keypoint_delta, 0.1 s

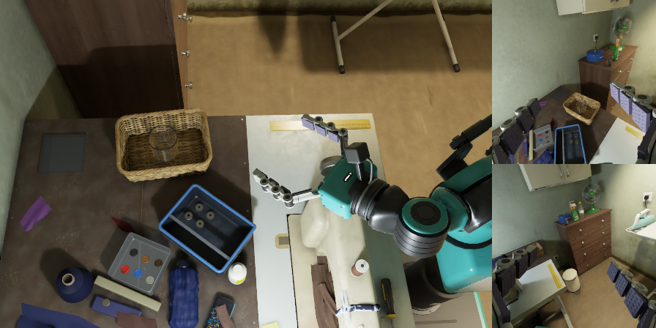R 790 780 796, -90 20 39, 43 42 80, 116. L 91 684 365, -72 29 63, 64 -10 76, 116. Camera 1227, 5 90 43, 100 -5 0

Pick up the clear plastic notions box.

R500500500500500500500500500 L448522484484531486505522470
